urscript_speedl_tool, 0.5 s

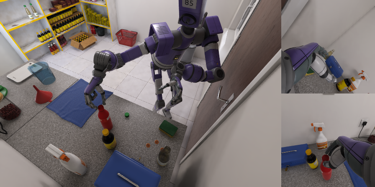R -201 542 386, 31 83 -46, -83 0 -56, 27, tips 15 26 125, 23 67 126, 7 68 125, -10 43 56. L 143 562 467, -80 14 -59, -59 0 81, 86, tips 15 4 124, 21 -97 126, 4 -97 125, -12 -98 122. Camera 1632, 0 76 65, 100 0 0

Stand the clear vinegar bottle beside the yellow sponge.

speedl(in_tool([0.038, 0.002, -0.147, 0.00, 0.00, 0.00]), a=5) # right
rq_move(143) # right
set_thumb([0.000, -0.013, 0.000]) # right
set_index([0.003, 0.013, 0.000]) # right
set_middle([0.000, 0.011, 0.000]) # right
set_ring([0.000, -0.005, 0.018]) # right
speedl(in_tool([0.000, 0.000, 0.000, 0.00, 0.00, 0.00]), a=5) # left
rq_move(26) # left
set_thumb([0.000, 0.000, 0.000]) # left
set_index([0.000, 0.000, 0.000]) # left
set_middle([0.000, 0.000, 0.000]) # left
set_ring([0.000, 0.000, 0.000]) # left
